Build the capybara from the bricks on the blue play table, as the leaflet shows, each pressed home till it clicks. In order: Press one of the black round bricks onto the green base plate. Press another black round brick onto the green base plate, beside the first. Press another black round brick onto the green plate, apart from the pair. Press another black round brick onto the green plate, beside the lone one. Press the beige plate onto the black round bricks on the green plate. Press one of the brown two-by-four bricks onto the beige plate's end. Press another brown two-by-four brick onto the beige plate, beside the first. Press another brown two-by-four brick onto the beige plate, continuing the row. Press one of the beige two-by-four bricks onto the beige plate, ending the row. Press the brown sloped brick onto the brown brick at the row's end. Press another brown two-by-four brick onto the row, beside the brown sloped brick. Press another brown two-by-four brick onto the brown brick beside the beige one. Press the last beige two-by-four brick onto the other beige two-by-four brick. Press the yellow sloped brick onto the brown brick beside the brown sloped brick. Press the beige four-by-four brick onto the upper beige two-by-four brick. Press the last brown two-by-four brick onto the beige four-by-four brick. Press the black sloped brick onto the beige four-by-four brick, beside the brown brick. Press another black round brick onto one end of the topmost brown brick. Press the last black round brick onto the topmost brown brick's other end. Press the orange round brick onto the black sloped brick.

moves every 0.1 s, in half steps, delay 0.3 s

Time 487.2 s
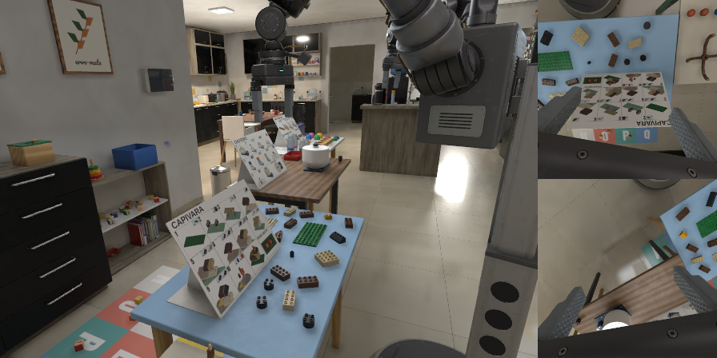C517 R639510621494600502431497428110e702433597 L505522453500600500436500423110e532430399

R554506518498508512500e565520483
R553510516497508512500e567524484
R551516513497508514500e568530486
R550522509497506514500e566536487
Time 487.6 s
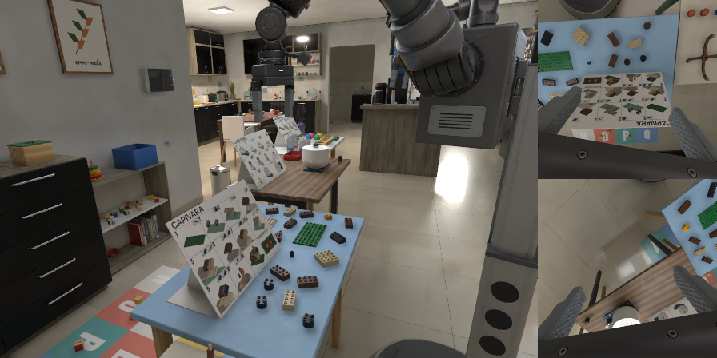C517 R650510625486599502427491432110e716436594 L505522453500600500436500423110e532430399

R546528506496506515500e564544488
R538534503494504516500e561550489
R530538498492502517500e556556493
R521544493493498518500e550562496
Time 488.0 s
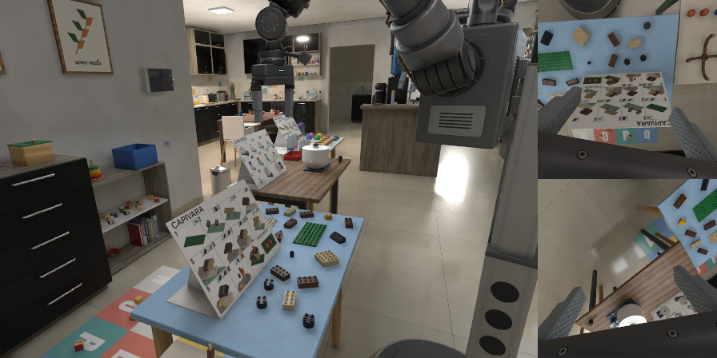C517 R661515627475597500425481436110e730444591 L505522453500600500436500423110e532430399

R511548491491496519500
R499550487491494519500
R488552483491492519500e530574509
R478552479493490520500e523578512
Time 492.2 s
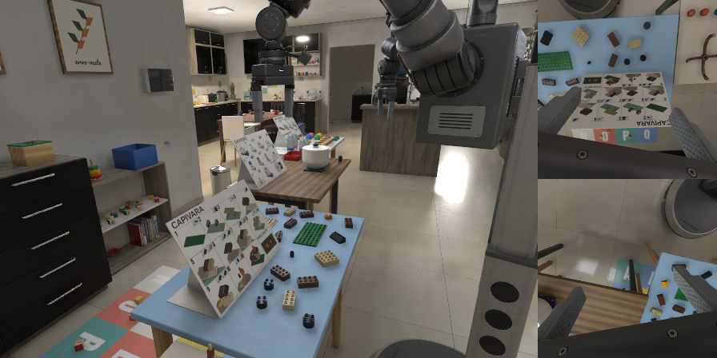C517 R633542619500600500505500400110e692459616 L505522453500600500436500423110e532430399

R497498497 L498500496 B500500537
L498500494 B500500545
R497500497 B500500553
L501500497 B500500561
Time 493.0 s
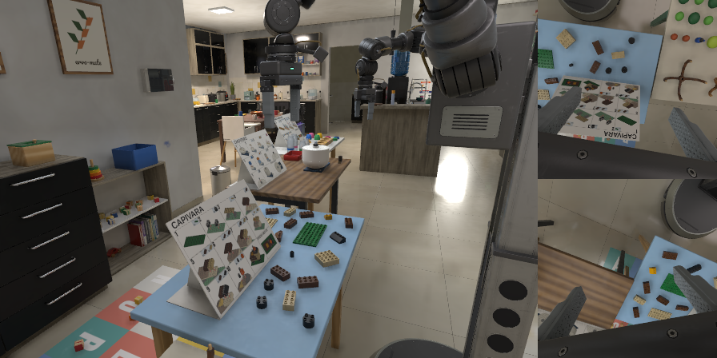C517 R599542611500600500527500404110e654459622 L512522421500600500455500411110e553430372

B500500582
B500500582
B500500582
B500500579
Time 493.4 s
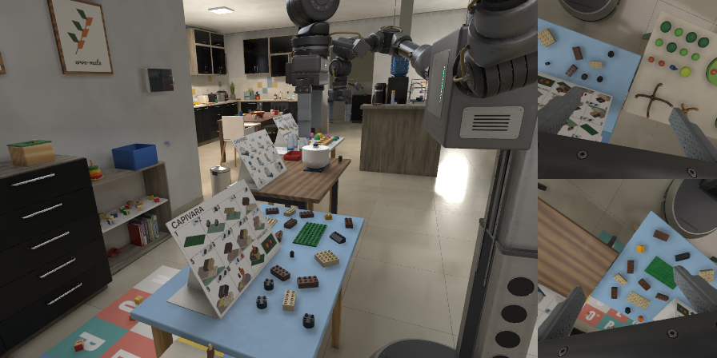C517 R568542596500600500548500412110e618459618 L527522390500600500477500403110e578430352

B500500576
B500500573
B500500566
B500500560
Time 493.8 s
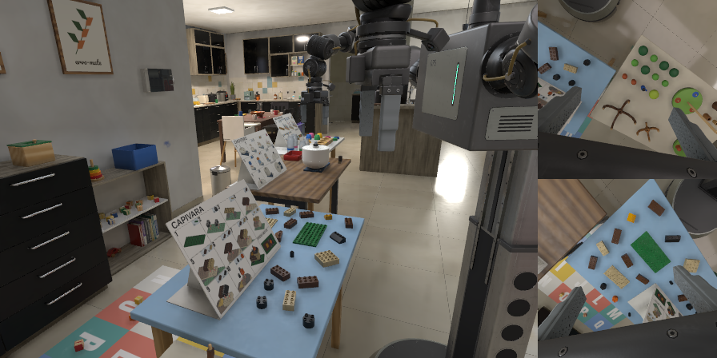C517 R543542575500600500566500425110e591459610 L546522366500600500498500400110e600430341

B500500552
B500500545
R502500504 L499500503 B500500534
B500500525
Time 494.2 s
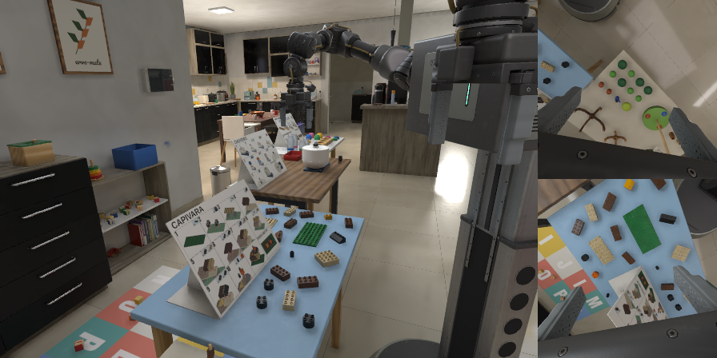C517 R522542549500600500581500441110e559459592 L571522345500600500520500402110e632430332

B500500515
R500500504 L497498503 B502500506
B511500500
B525500499
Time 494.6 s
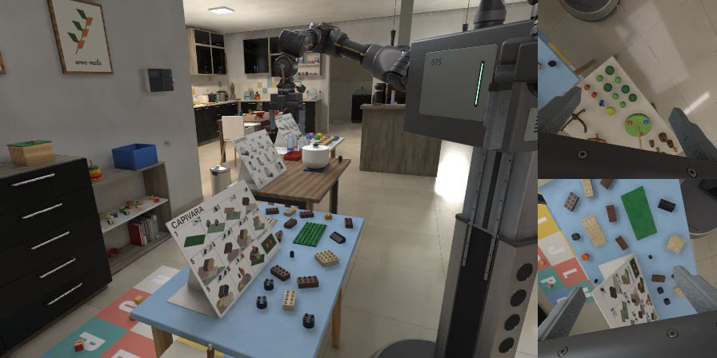C517 R515542537500600500586500449110e550459584 L583522338500600500529500404110e643430331

R493504499 B540500499
B549500498
B552500498
B546500498
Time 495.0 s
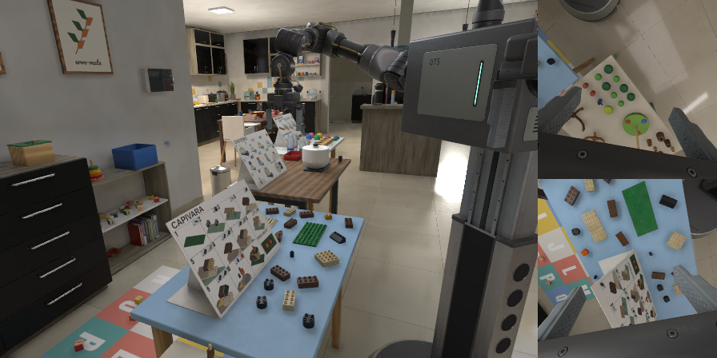C517 R512541536499600500586501449110e545459583 L580521337499600500529500404110e638430330

B533500498
B516500499
hold
hold
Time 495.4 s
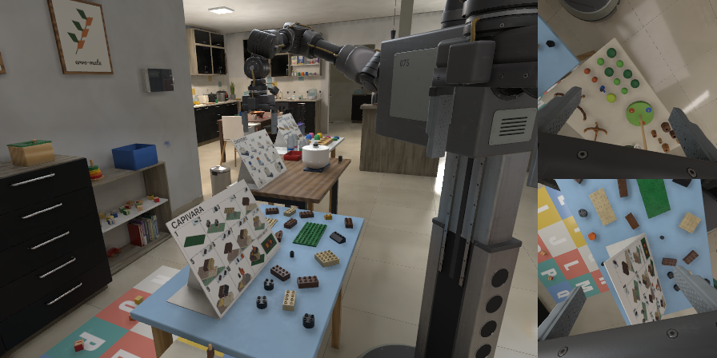C517 R487543528501600500586500449110e523459577 L554523330501600500529500404110e615430323

hold
hold
hold
hold
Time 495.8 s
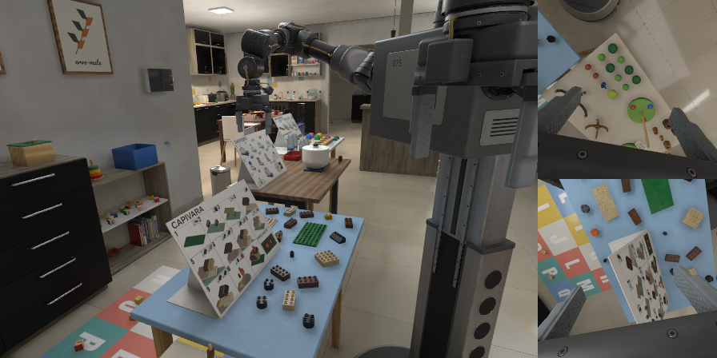C517 R488541529499600500586500449110e522459576 L555521330500600500529500404110e614430323

hold
hold
hold
hold
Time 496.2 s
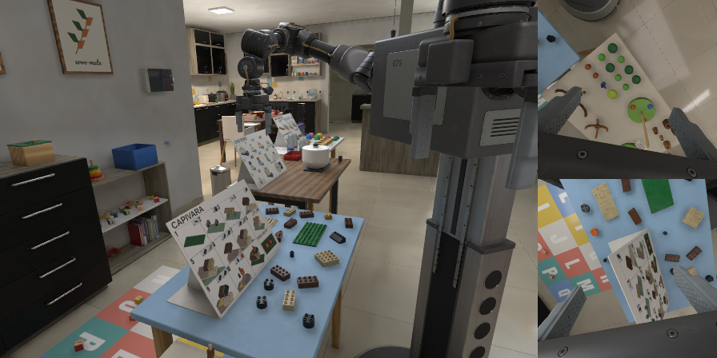C517 R485542528500600500586500449110e522459576 L553522329501600500529500404110e614430323

R493518509500500500460
R490538522500500500460
R491566534499500498460
R490586543
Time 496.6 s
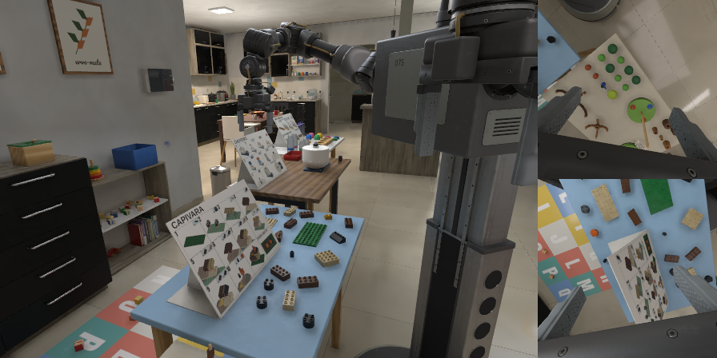C517 R487542529499600500586500449110e522460577 L555522330500600500529500404110e614430323

R491596550500500500460
R488594549501500502470
R486594548e503562523
R486594549e507572525
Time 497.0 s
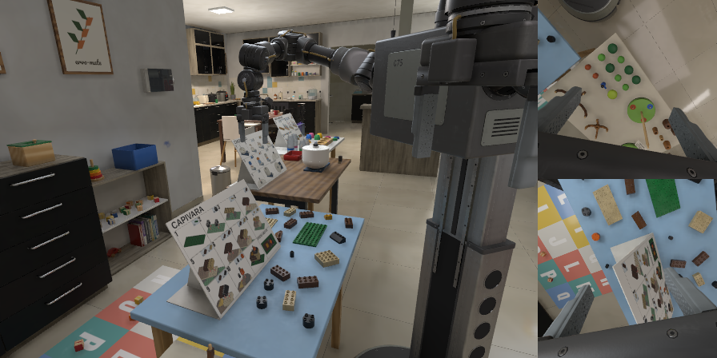C517 R485557536501600500586499449074e521470581 L554522330500600500529500404110e614430323

R487594551e508574523
R487594551e507568517
R487596551e504560509 Le500504500
R486596549e499558503
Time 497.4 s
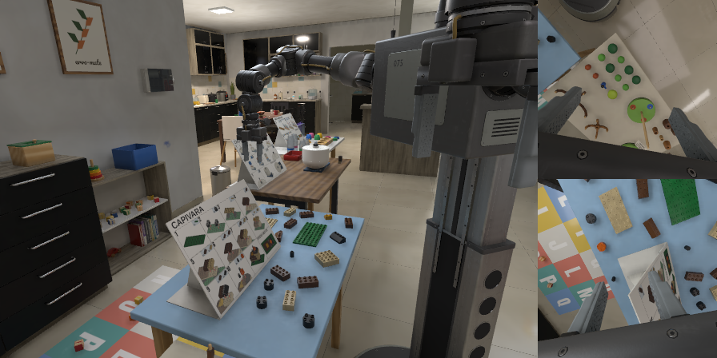C517 R482575546501600500586499449051e522481584 L554522330500600500529500404110e614430323

R486594548e499554498
R487596547
R487596547
R486596548
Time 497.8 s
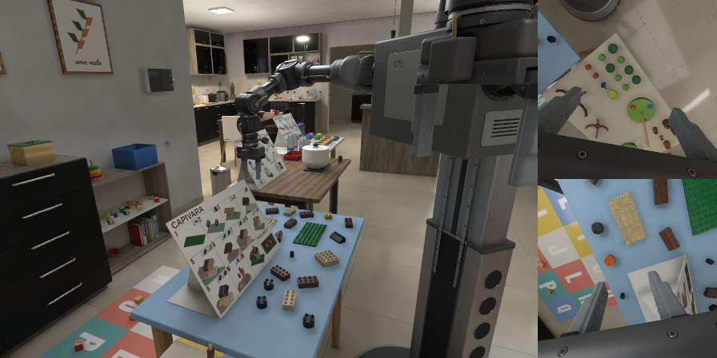C517 R479598558501600500586499449051e522497586 L554521330500600500529500404110e614430323

R486594548
R486592549
R487588545
R488578538
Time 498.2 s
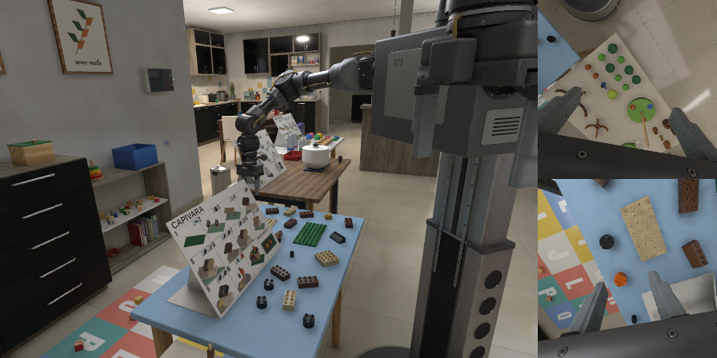C517 R477618568501600500586499449051e519508582 L554522330500600500529500404110e614430323

R492560523
R496542511
R497522503
hold
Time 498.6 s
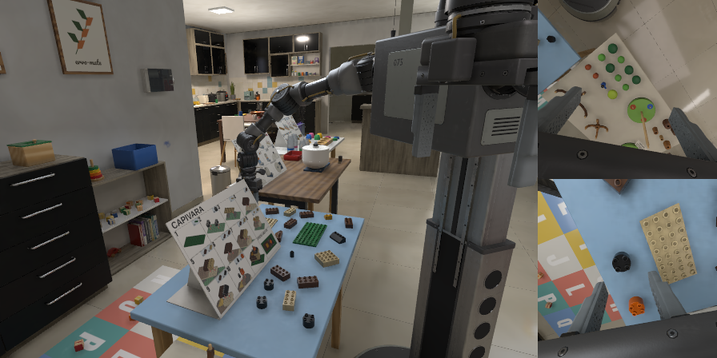C517 R475636577501600500586499449051e517521575 L554522330500600500529500404110e614430323

hold
hold
hold
hold
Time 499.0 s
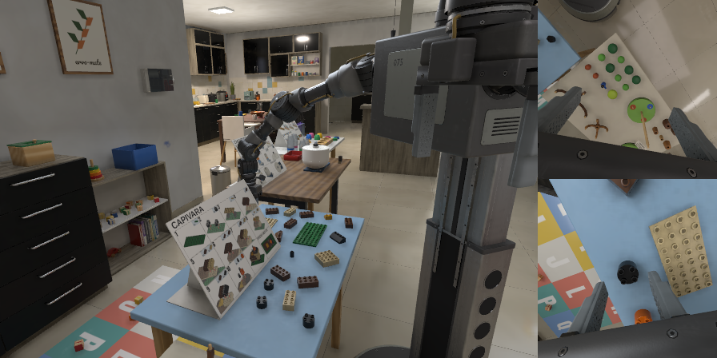C517 R474640578500600500586500449051e516523573 L554522330500600500529500404110e614430323

R499520498
R498540496
R501548497
R499540498
R500528500
R500518500
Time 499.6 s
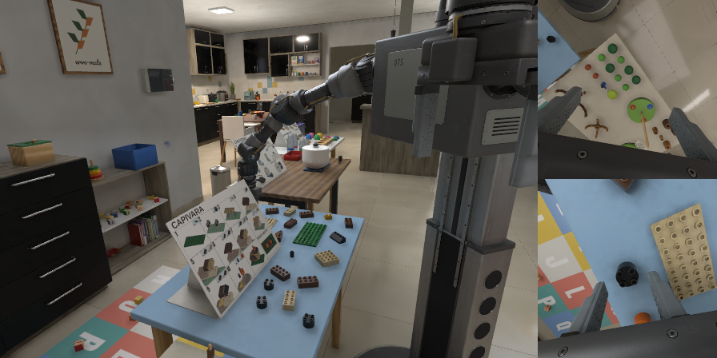C517 R474645578500600500586500449051e516530568 L554522330500600500529500404110e614430323

R500508500
hold
hold
R500500500500500500460
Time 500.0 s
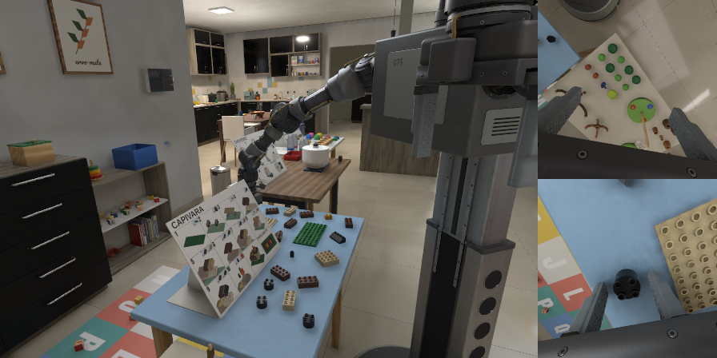C517 R474651578500600500586500449051e516535565 L554522330500600500529500404110e614430323

R500500500500502500460
R500500500500500500460
R500500500500500500500
hold
hold
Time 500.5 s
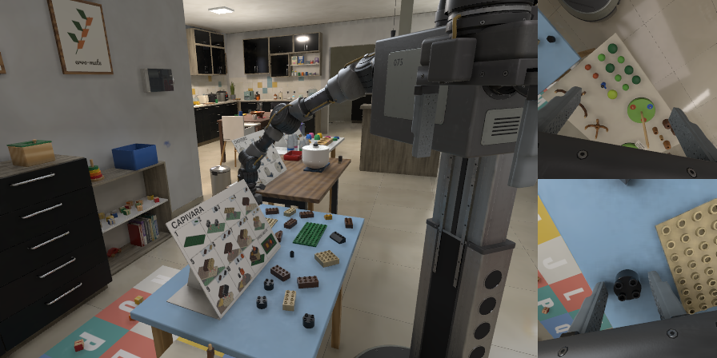C517 R474651578500600500586500448051e516535565 L554522330500600500529500404110e614430323

hold
R502500499500500500460
R502500499500500500469e496492502
hold
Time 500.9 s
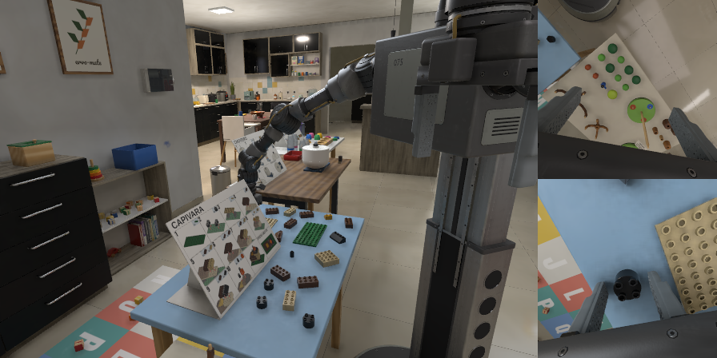C517 R474651578500600500586500448037e516535565 L554522330500600500529500404110e614430323

R500496500
R498476501
R502454499
R514442492
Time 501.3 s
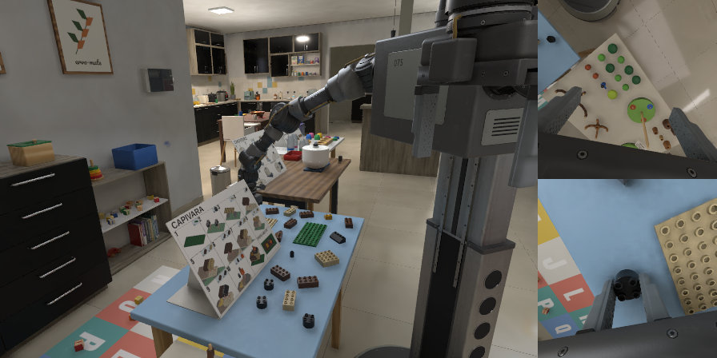C517 R474651578500600500586500448030e515534565 L554522330500600500529500404110e614430323

R526442480500498500500
R543440464500496500500
R559440451499494498500
R571450443499494498500
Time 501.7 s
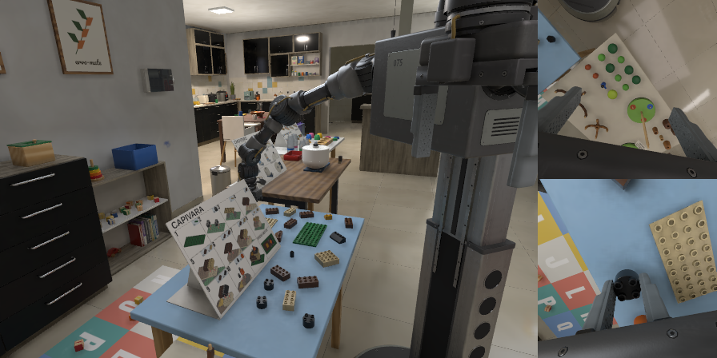C517 R476642576500600500586500448030e517522575 L554522330500600500529500404110e614430323

R574462440499494498500
R578484438499494498500e518486521
R579506436499494498500e508498508
R579524436499494498500e498514494
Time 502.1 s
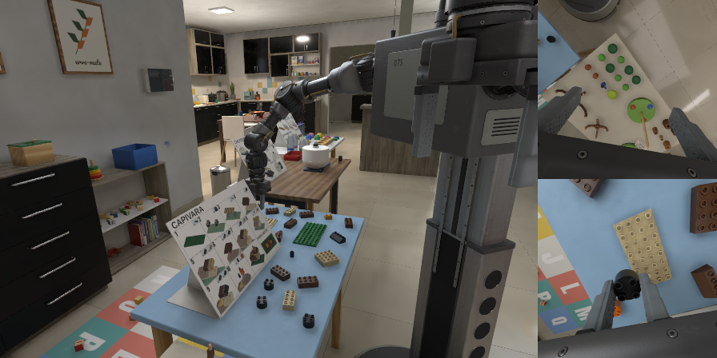C517 R488630566500600501588501452030e523512585 L554522330500600500529500404110e614430323

R579530436500494500500e495524489
R581522435498494501500e494524487
R581512435498494501500
R579516436499494498500
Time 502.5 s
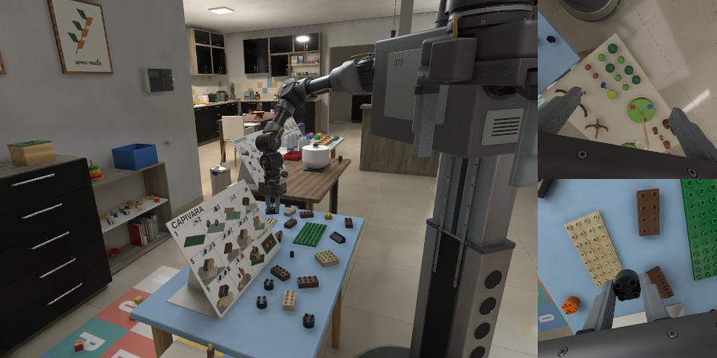C517 R505632552500600501590500456030e524514585 L554522330500600500529500404110e614430323

R578526438499494498500e496550476
R563536449499494498500e498554475
R548540460500496500500
R527540477
